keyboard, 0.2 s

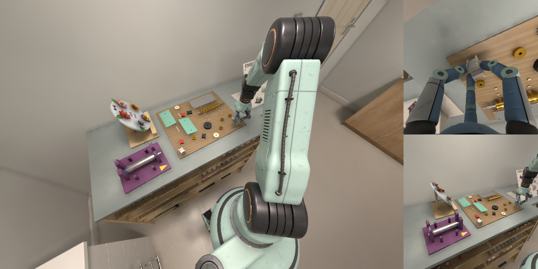R 229 629 554, 0 100 0, -91 0 40, 21, tips 0 -14 147, 25 14 148, -12 7 147. Base. Camera 691, 0 82 57, 100 0 0

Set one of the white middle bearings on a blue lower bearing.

> r15 x15
